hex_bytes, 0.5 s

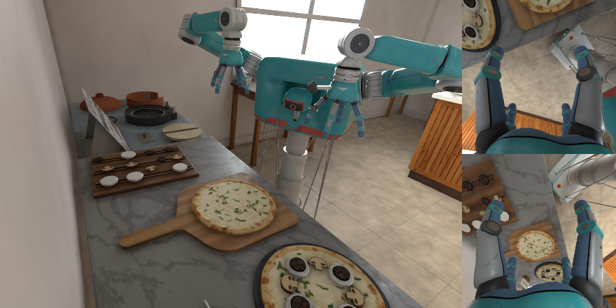R 7 203 917, 0 100 0, 83 0 -55, 126, tips 0 -73 123, 72 0 123, 0 72 123, -72 0 123. L 299 236 662, 0 100 0, -83 0 55, 126, tips 0 73 123, 73 0 123, 0 -73 123, -73 0 123. Base. Camera 1375, 3 46 89, 100 -6 0

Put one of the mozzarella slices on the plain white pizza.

7FB8058008008008000008008008008008008008008008008008008008007F97FC800800800000800800800800800800800800800800800800AC37C5B65
